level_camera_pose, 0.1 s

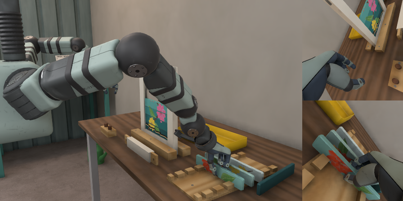R 199 396 759, 4 100 1, 89 -4 45, 6, tips 12 30 105, 20 47 106, 5 48 106, -9 36 47. L -203 224 1265, -1 100 0, -100 -1 1, 18, tips 13 -18 104, 13 -61 105, 5 -36 62, -8 -34 55. Base. Camera 422, -1 21 98, 100 3 0
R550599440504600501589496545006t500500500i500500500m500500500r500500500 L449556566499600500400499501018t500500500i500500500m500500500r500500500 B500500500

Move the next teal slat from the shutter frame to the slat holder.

R550599440504600501589496545000t502509497i499494498m500496498 Li500501500m500500499
